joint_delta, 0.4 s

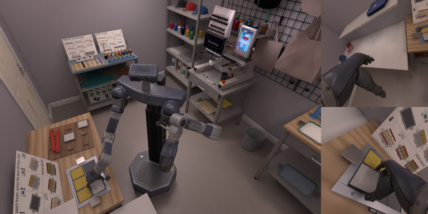R joints -2 46 -34 72 -9 -101 58, 584 -106 24, -11 -7 -99, 84 -55 -5, 57, tips 15 -3 124, 16 94 125, 6 45 63, -10 43 56, -22 42 51. L joints 80 99 -45 106 94 -98 30, 409 325 343, 0 0 -100, -100 0 0, 96, tips 15 12 123, 21 -106 124, 4 -106 125, -12 -107 122, -28 -104 102. Torso joints 567. Base. Camera 922 538 1203, -68 -33 -65, -43 90 0

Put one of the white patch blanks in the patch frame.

R504485485517478514507485t501509501i500490501m500500500r500500500l501499500 B500500500
